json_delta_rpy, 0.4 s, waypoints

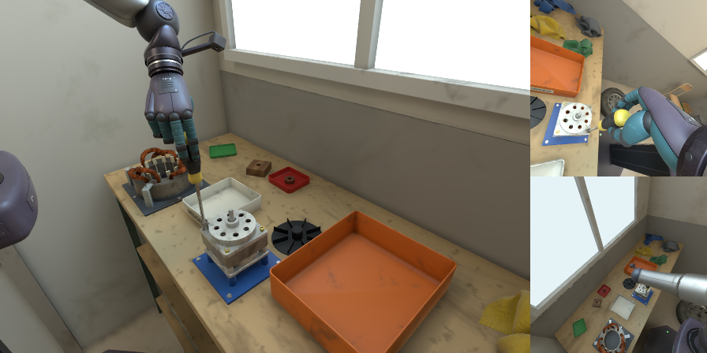R 415 -163 1123, 1 1 -100, -42 -91 -1, 23, tips 15 25 124, 24 63 126, 6 64 125, -10 43 56, -22 42 51. Base. Camera 221 -652 1360, 51 69 -51, 78 -62 -5

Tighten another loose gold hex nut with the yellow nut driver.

{"arm": {"position": {"x": -0.6, "y": 4.0, "z": -0.5}, "rotation": {"roll": 0.1, "pitch": 0.5, "yaw": -46.4}, "grip": 0.09, "thumb": {"thumb_x": 2.2, "thumb_y": 19.5, "thumb_z": -5.1}, "index": {"index_x": -1.6, "index_y": -8.8, "index_z": -2.5}, "middle": {"middle_x": 0.1, "middle_y": -11.1, "middle_z": -5.0}, "ring": {"ring_x": -0.4, "ring_y": -0.4, "ring_z": 0.0}, "little": {"little_x": 0.6, "little_y": -0.8, "little_z": 0.5}}}
